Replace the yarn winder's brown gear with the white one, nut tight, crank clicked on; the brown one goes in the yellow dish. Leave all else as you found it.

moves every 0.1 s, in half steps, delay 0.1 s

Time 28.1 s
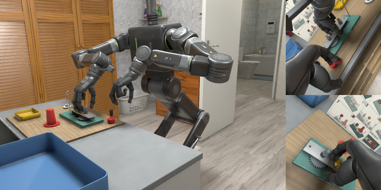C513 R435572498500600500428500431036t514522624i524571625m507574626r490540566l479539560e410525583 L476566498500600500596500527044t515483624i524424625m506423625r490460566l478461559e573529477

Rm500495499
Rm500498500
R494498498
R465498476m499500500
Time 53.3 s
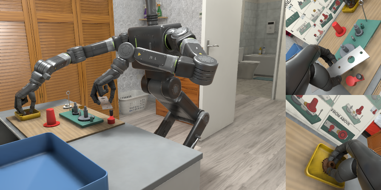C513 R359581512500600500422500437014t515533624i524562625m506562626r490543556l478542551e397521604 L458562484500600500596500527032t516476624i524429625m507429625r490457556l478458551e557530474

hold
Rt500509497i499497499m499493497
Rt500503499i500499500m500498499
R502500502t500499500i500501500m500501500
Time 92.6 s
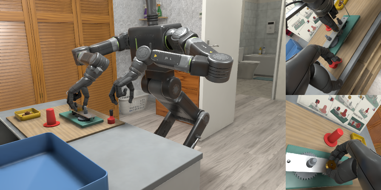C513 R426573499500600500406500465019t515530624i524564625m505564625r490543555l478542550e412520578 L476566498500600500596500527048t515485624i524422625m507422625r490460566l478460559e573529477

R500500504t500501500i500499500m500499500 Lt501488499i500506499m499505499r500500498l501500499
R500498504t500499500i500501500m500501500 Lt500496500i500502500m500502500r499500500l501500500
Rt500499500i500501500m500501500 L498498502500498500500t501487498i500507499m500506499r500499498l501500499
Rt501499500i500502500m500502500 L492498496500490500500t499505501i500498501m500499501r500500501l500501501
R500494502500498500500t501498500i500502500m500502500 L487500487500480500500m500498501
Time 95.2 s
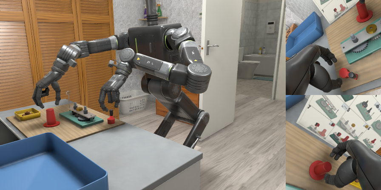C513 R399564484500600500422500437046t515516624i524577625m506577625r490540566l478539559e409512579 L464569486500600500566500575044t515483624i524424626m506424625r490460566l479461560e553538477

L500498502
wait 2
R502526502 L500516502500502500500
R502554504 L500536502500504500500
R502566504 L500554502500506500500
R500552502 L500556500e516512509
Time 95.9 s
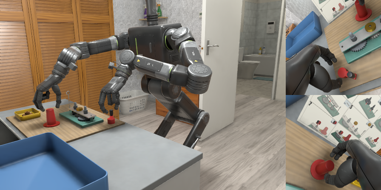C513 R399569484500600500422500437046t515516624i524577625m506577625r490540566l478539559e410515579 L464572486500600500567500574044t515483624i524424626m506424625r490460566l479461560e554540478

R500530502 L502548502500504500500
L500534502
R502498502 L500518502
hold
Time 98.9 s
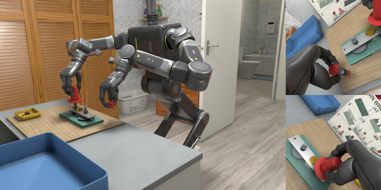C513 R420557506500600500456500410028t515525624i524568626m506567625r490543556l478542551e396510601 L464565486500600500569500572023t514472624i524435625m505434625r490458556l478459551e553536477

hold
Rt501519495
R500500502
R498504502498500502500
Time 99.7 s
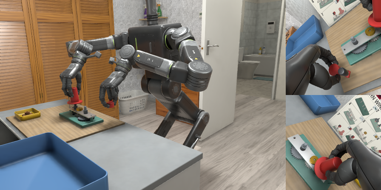C513 R419559506500600500456499410028t515525624i524568625m507568625r490543556l478542551e396511601 L464565486500600500569500572023t514472624i524435625m505434625r490458556l478459551e553536477

R500510502
R500510502
R502508502t502520494
R500508502
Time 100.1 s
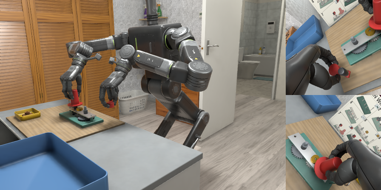C513 R419561506500600500456499410028t515525624i524568625m507568625r490543556l478542551e397512601 L464565486500600500569500572023t514472624i524435625m505434625r490458556l478459551e553536477

R500506502
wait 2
R500502504t501510498i499495499m500495498
Rt500499500i500499500m500499500
Ri500501500m500501500
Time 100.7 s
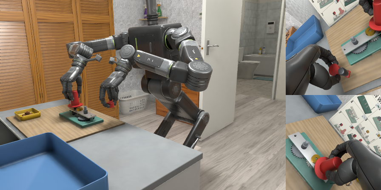C513 R419562506500600499456499410028t515525624i524568625m507568625r490543556l478542551e397513601 L464565486500600500569500572023t514472624i524435625m505434625r490458556l478459551e553536477

Rt500499500i500502500m500502500
R502500502t500499500i500502500m500503500
R502492502t500498500i500503500m500503500
R502466502t500492500i500508500m500508500r500499504l500499503
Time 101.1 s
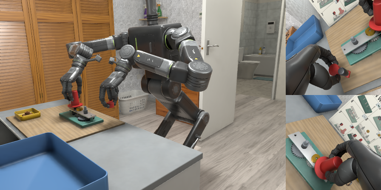C513 R419562506500600500456500410033t515522624i524571626m507571625r490543556l478542551e397513601 L464565486500600500569500572023t514472624i524435625m505434625r490458556l478459551e553536477

R502438508t500492500i499508500m500508500
R500428530r500498507l501498506 L496492506498508500500
R497438556502500498500r500500504l501499503 L487486509498520500500t505470488i497518494m500514495r500499500
R491462588r500501503l500500503 L479480515500530500500
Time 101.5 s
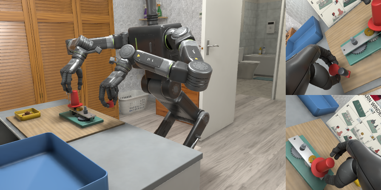C513 R419552510500600499456499410049t515515624i524579626m507579625r490541562l478540556e395508602 L463565486500600499572500570023t514472624i524435625m505434625r490458556l478459551e553536477

R488486607r500500502l500500502 L475478517500534500500
R487498617500500500500 L471476518500538500500
R490500614 L471476516500538500500
R493500594r500499501l501500501 L469480512500538502500e486484491
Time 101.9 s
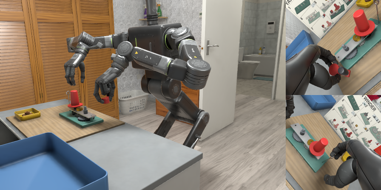C513 R417549530500600500456500410050t515514624i523579626m507579625r490541564l478540558e391506620 L458561489500600499587500550023t515472624i524434626m505434625r490457556l478459551e551534476

R496500570 L465482508500538502500
R498500536r500499501 L462488504500538500500
R499500514r500500501l500499501 L456492500500540500500
L452498495500538500500
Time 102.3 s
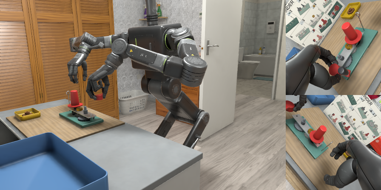C513 R417549542500600500456500410050t515514624i523579626m507579625r490540565l479540559e390506634 L451558491500600499596500529023t515472624i524434626m505434625r490457556l478459551e547531474

L450500495502538500500
L450500493500538502500
L452504493500536502500
L466518496500526502500
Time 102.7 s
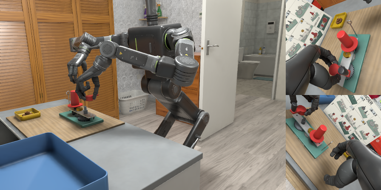C513 R417549542500600500456500410050t515514624i523579626m507579625r490540566l478539560e390507634 L441558490500600500600500502023t515472624i524434626m505434625r490457556l478459551e539531475

L480530499500514500500
L494524500500506500500t503471488i497519493
L500508500
hold
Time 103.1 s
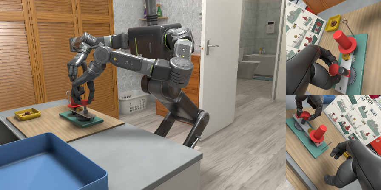C513 R417549542500600500456500410050t515514624i523579626m507579625r490540566l478539560e390507634 L436563489500600500599500489023t515472624i524434626m505434625r490457556l478459551e535532476

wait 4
R502498500
hold
hold
R502498500
hold
hold
L502500500
L502504500502500502500
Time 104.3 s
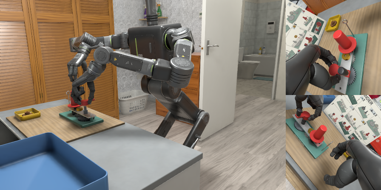C513 R417549542500600500456500410050t515514624i523579626m507579625r490540566l478539560e390507634 L436563489500600500599500489023t515472624i524435625m505434625r490457556l478459551e535532476

L502508500504500502500
L502510500
L502510500
L502510500t502470489
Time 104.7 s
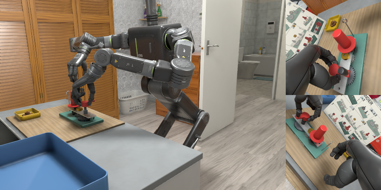C513 R417549542500600500456500410050t515514624i523579626m507579625r490540566l478539560e390507634 L436565489499600502599501489023t515472624i524435625m505434625r490457556l478459551e536534476

L502510500
L502510500
L502510500
L502510500
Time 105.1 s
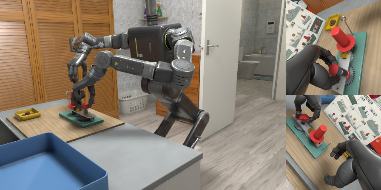C513 R417549542500600500456500410050t515514624i523579626m507579625r490540566l478539560e390507634 L436567489499600502599501489023t514472624i524435625m505434625r490457556l478459551e536535477

L502510500
L502508500
L502512500
L502514500
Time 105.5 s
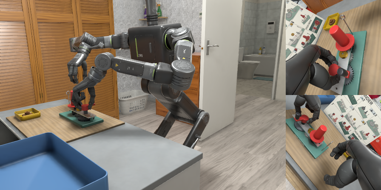C513 R417549542500600500456500410050t515514624i523579626m507579625r490540566l478539560e390506634 L436569489499600502599502489023t513472624i523435625m505434625r490457556l478459551e537535477

L502516500
L502518500
L502522500t505470489m501514495
L502524500
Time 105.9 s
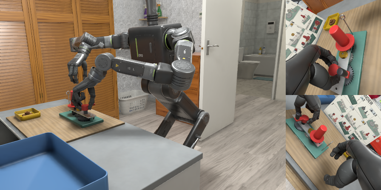C513 R417549542500600500456500410050t515514624i523579626m507579625r490540566l478539560e390507634 L436569489498600502599502489023t513473624i523435625m505435625r490457556l478459551e537536477

L502526500i498516495m500515494
L500500500500500500500
L502498500
hold
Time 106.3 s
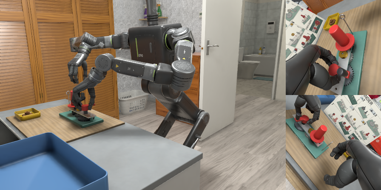C513 R417549542500600500456500410050t515514624i523579626m507579625r490540566l478539560e390507634 L436569489498600501599502489023t514473624i524436625m507435625r490457556l478459551e537536477

hold
hold
hold
L502500500500500498500t502478493i498511497m499510496
Lt501493499i499503499m500503499
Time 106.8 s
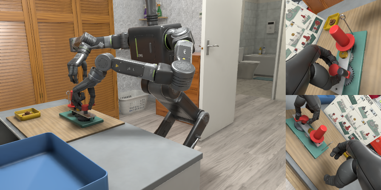C513 R417549542500600500456500410050t515514624i523579626m507579625r490540566l478539560e390507634 L436569489498600502599502489023t514473624i524436625m507435625r490457556l478459551e537536477

L502498500t500501500i500499500m500499500
L504492500t500501500i500499500
L504470500498500500500t500501500i500498500m500498500
L504442502498498498500t500502500i500498500m500498500
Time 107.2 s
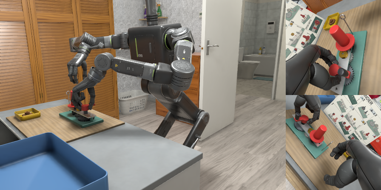C513 R417549542500600500456500410050t515514624i523579626m507579625r490540566l478539560e390507634 L436569489499600502599501489026t514475624i525434625m507433625r490457556l478459551e537535477

L518422509498492498500t500506500i500494500m500494500r500501502l500501501
L535422518498486498500t501509500i499490500m500491500r500502503l500501503
L559442525498476500500t501507500i499492500r500501503
L574464530500466500500r500501506l501501505
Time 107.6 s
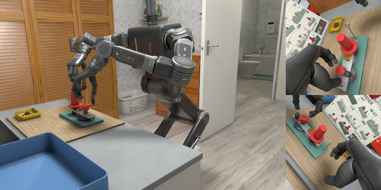C513 R417549542500600500456500410050t515514624i523579626m507579625r490540566l478539560e390506634 L439556490500600500600500494039t514481624i524427626m507427625r490458558l478459552e537530475

L584476533500462500500t500501500r500501505
L582480535500462498500r500501505l500500503
L582480535500464498500t500499500r500500502l500500502
L576480532502466498500t500499500r500500502l500500502
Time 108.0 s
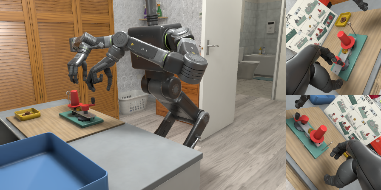C513 R417549542500600500456500410050t515514624i523579626m507579625r490540566l478539560e390507634 L455550496499600500598501519047t515485624i524423626m507423625r490460564l478460557e548528473

L565484528502472498500
L547488521500478498500e518486497
L525492511500488498500
hold
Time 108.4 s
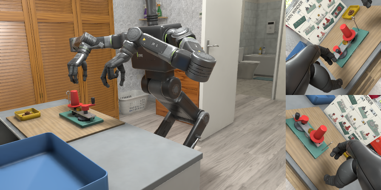C513 R417549542500600500456500410050t515514624i523579626m507579625r490540566l478539560e390506634 L468547501500600500592500538046t515484624i524423626m507423625r490460566l478460559e555526473

hold
hold
Ll501501501
hold
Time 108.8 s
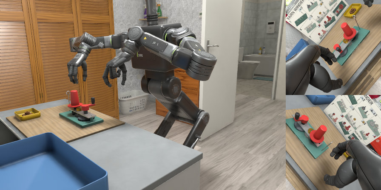C513 R417549542500600500456500410050t515514624i523579626m507579625r490540566l478539560e390506634 L469546501500600500592500540046t515484624i524423626m507423625r490460566l478460559e555526473

hold
hold
hold
hold
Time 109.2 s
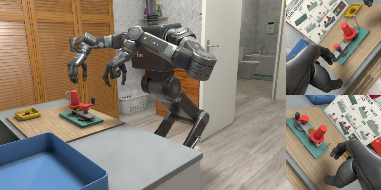C513 R417549542500600500456500410050t515514624i523579626m507579625r490540566l478539560e390506634 L469546502500600500592500540046t515484624i524423626m507423625r490460566l479461560e555526473

hold
hold
hold
hold
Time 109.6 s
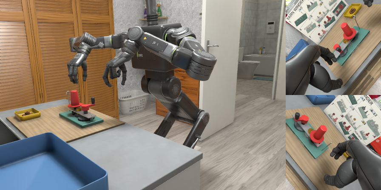C513 R417549542500600500456500410050t515514624i523579626m507579625r490540566l478539560e390506634 L469546502500600500592500540046t515484624i524423626m507423625r490460566l479461560e555526472

done
